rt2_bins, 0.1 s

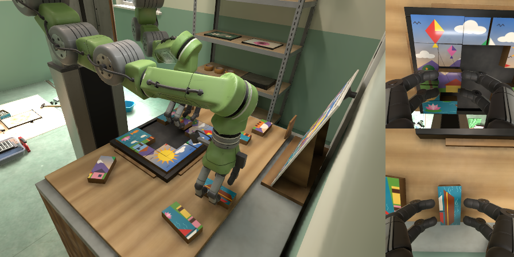R 683 -150 886, 0 0 -100, -4 100 0, 48, tips 18 -32 130, 18 32 131, -18 32 131, -18 -32 131. L 435 14 902, 0 0 -100, 0 -100 0, 38, tips 18 27 130, 18 -27 130, -18 -27 130, -18 26 131. Base. Camera 858 -512 1323, -49 68 -55, 79 61 5

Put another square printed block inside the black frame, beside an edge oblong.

0 128 128 126 128 128 128 159 128 128 128 128 128 128 128 128 128 128 128 128 128 128 125 128 128 128 209 128 128 128 128 128 128 128 128 128 128 128 128 128 128 128
